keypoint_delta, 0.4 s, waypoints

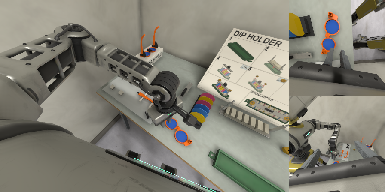R 309 54 120, -92 21 32, 27 -23 93, 110. L 86 403 158, 17 98 -7, -85 11 -52, 21. Base. Head 19 54. Camera 461, 0 81 58, 100 0 0

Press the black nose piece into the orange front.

R500500500 L453502548456495492468505460 E500500
